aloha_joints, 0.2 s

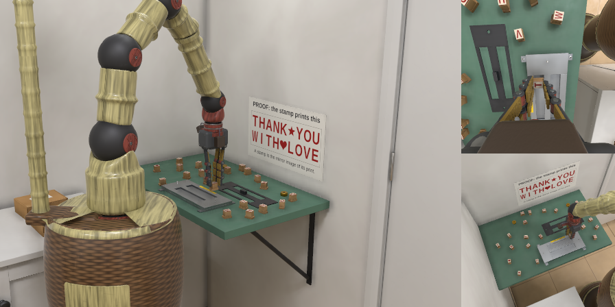R joints 28 10 32 105 0 32 111, 454 -226 76, 0 0 -100, -66 75 0, 21. Torso joints 253. Camera -1448 -416 723, 96 7 -28, 7 -100 1
[0.492, 0.178, 0.556, 1.841, -0.002, 0.566, 1.933, 0.16, 0.253]

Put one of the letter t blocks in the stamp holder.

[0.487, 0.196, 0.570, 1.837, -0.002, 0.539, 1.948, 0.08, 0.253]
